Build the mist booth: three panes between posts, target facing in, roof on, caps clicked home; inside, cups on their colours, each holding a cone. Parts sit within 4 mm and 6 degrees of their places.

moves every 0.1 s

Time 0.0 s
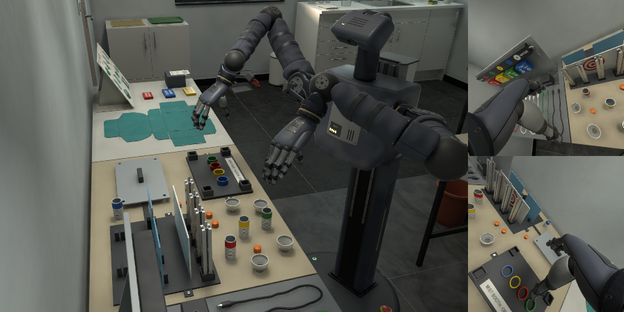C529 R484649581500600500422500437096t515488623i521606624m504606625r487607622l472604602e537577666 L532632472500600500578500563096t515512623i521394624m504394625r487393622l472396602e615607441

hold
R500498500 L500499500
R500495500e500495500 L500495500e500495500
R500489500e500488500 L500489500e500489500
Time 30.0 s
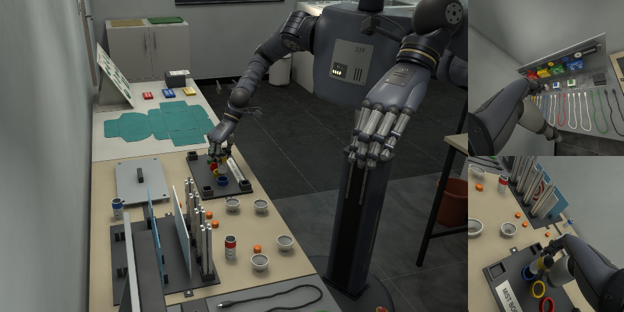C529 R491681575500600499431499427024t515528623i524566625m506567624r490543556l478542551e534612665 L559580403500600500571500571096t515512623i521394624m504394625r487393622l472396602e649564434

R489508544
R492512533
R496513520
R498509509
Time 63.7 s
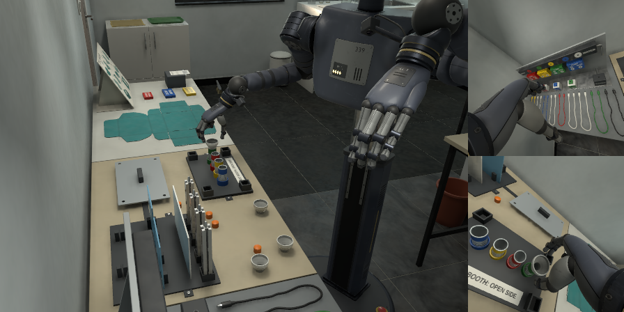C529 R482678612500600500404500471060t515509624i523584625m506584625r490541566l478539559e575622658 L559580403500600500571500571096t515512623i521394624m504394625r487393622l472396602e649564434

R518490467500491500500
R523498457500488500500
R525503453500487500500
R525505452500486500500
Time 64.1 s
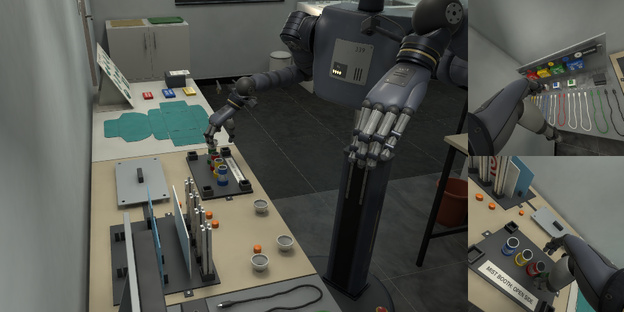C529 R491676595500600500410500456061t515509624i523584625m506584625r490541566l478539559e576625656 L560580402500600500571500571096t515512623i521394624m504394625r487393622l472396602e649564434

R526507452500486500500
R526509453499486499500
R525510453499487499500
R525511453500487500500
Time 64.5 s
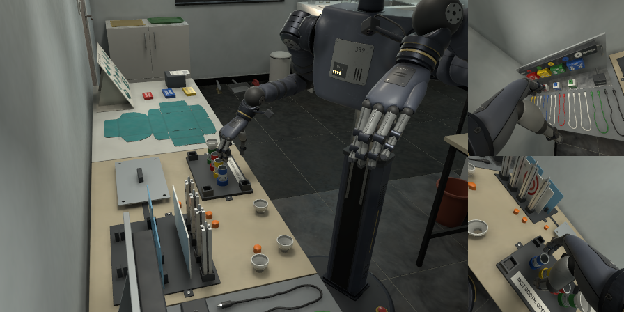C529 R503680574500600500422500438061t515509624i523584625m506584625r490541566l478539559e574632650 L559580403500600500571500571096t515512623i521394624m504394625r487393622l472396602e649564434

R525511453500487500500
R525512454499486500500
R525513454499486500500
R524514454500487499500
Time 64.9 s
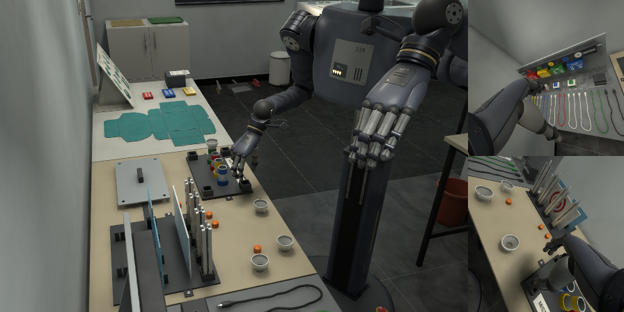C529 R514685553500600500436500423061t515509624i523584625m506584625r490541566l478539559e572640640 L559580402500600500571500571096t515512623i521394624m504394625r487393622l472396602e649564434

R524516455500488499500
R522517459499489500500e482514482
R516517470499491500500e481509490
R509515483499494500500e490505493
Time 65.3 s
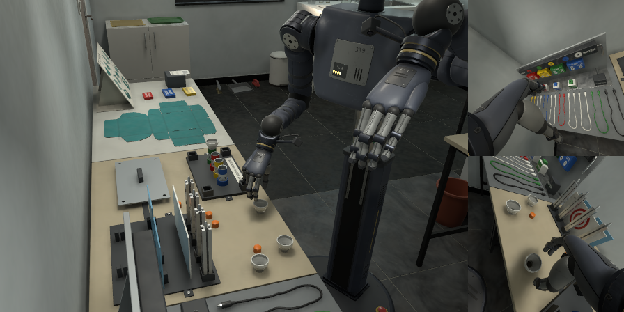C529 R524693536500600500450500413061t515509624i523584625m506585625r490541566l478539559e566647631 L560580402500600500571500571096t515512623i521394624m504394625r487393622l472396602e649564434

R504510493e498502496
R501504499e499500499
hold
hold
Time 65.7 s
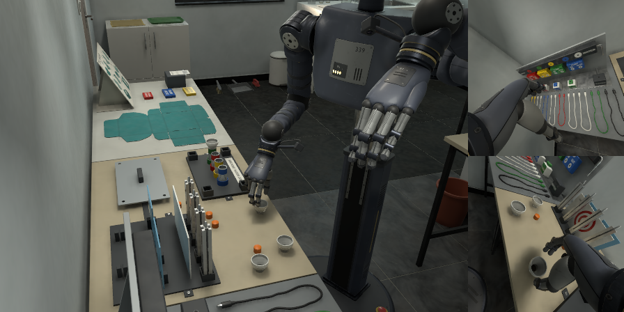C529 R525695534500600499452499412061t515509624i523584625m506585625r490541566l478539559e565647630 L560580403500600500571500571096t515512623i521394624m504394625r487393622l472396602e649564434

hold
R500506501
R500512501
R500515500501500500500
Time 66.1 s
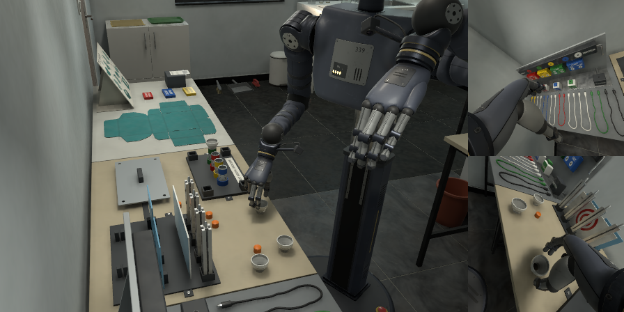C529 R525699534500600500452500412061t515509624i523584625m506585625r490541566l478539559e565647630 L559580403500600500571500571096t515512623i521394624m504394625r487393622l472396602e649564434

R500513500
R500508500
hold
hold
Rt500505500i500496500m500496500
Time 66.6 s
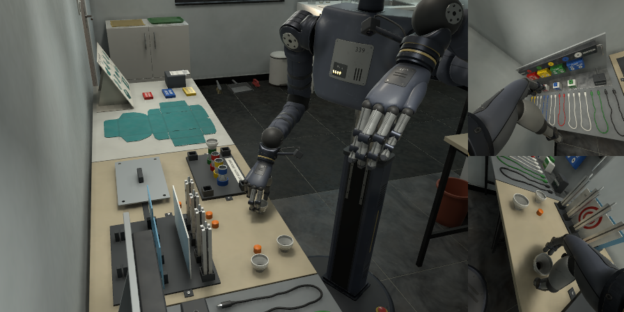C529 R525702534500600500452500412061t515509624i523584625m506585625r490541566l478539559e566647630 L559580402500600500571500571096t515512623i521394624m504394625r487393622l472396602e649564434

Rt500512500i500488500m500488500
Rt500502500i500499500m500499500
Rt500506500i500498500m500498500r500500499l501500499
Rt500499500i500495500m500495500r500499500l501500500
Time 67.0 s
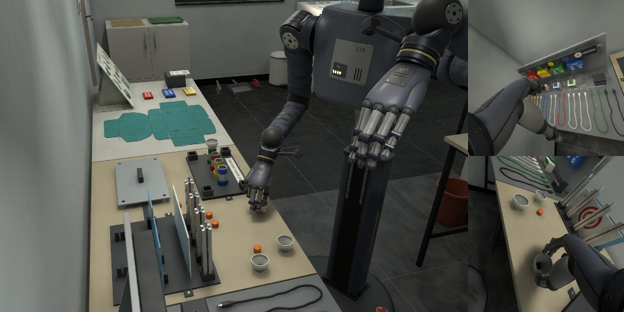C529 R525702534500600500452500412050t515515624i523579625m506580625r490541566l479539559e566647630 L559580402500600500571500571096t515512623i521394624m504394625r487393622l472396602e649564434

Rt500504500i500495500m500495500
Rt500502500i500498500m500498500r500500501
hold
Rt501507499i500497499m500497499r500501499l500500499
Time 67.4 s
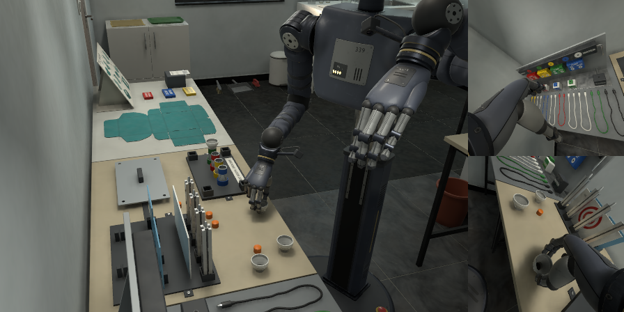C529 R525702534500600500452500412045t515516625i523576625m506576626r490540566l479539559e566647630 L559580402500600500571500571096t515512623i521394624m504394625r487393622l472396602e649564434

Rt501511498i500494499m500494498r500500497l500500497
Rt501511498
Rt500511498i499494499m500493498r500500497
Rm500494499r500500497l501500498
